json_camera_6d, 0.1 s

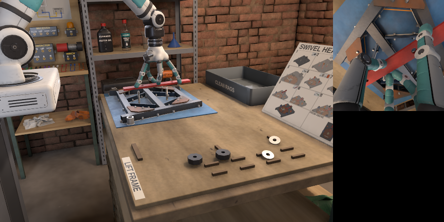R -39 -124 1189, 4 95 32, -29 -30 91, 20, tips 0 -19 142, 95 -31 143, 7 16 141, -8 16 141, -89 -29 145. Base. Camera 394, -4 -94 -33
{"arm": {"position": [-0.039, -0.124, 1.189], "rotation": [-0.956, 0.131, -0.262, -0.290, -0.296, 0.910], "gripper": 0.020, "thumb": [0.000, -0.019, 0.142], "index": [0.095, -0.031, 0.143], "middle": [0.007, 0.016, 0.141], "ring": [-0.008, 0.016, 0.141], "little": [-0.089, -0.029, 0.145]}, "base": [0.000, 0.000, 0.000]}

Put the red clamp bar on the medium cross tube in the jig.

{"arm": {"position": [-0.058, -0.131, 1.224], "rotation": [-0.954, 0.132, -0.268, -0.296, -0.303, 0.906], "gripper": 0.005, "thumb": [0.000, -0.002, 0.131], "index": [0.100, -0.032, 0.139], "middle": [0.002, 0.004, 0.133], "ring": [-0.003, 0.004, 0.133], "little": [-0.089, -0.029, 0.146]}, "base": [0.000, 0.000, 0.000]}
